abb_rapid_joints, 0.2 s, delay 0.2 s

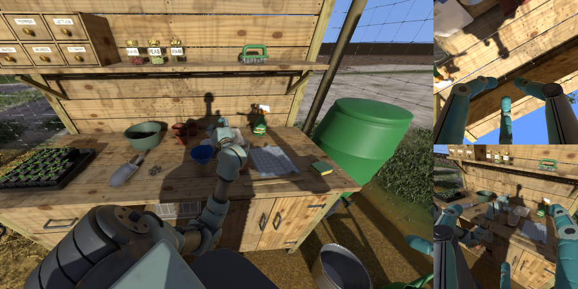R joints 60 32 0 144 -113 100 -72, 343 -85 402, 31 93 -21, 84 -38 -40, 142, tips 0 -82 147, 71 41 147, -71 41 147. L joints 27 3 6 126 106 86 87, 533 439 245, 61 79 -2, -79 61 -3, 32, tips 0 24 147, 21 -12 147, -21 -12 147. Torso joints 407. Camera 92 57 558, 61 54 -58, 66 -75 0
T_ROB_R: MoveAbsJ [60.1,32.5,0.5,143.9,-113.0,99.8,-71.7], vmax, fine, tool0;
T_ROB_R: g_MoveTo 142.1;
T_ROB_R: Set_thumb [0.0,-81.8,146.7];
T_ROB_R: Set_index [70.7,40.8,146.7];
T_ROB_R: Set_middle [-70.7,40.8,146.7];
T_ROB_L: MoveAbsJ [26.9,2.7,5.6,125.9,106.1,86.3,86.7], vmax, fine, tool0;
T_ROB_L: g_MoveTo 31.8;
T_ROB_L: Set_thumb [0.0,24.1,146.8];
T_ROB_L: Set_index [20.7,-12.1,146.7];
T_ROB_L: Set_middle [-20.6,-11.5,146.7];
Set_torso [406.6];

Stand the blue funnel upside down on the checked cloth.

T_ROB_L: MoveAbsJ [10.5,7.2,0.6,134.9,109.7,82.2,80.0], vmax, fine, tool0;
T_ROB_L: g_MoveTo 32.2;
T_ROB_L: Set_thumb [0.0,24.0,146.8];
T_ROB_L: Set_index [20.9,-12.3,147.0];
T_ROB_L: Set_middle [-21.0,-11.6,146.8];
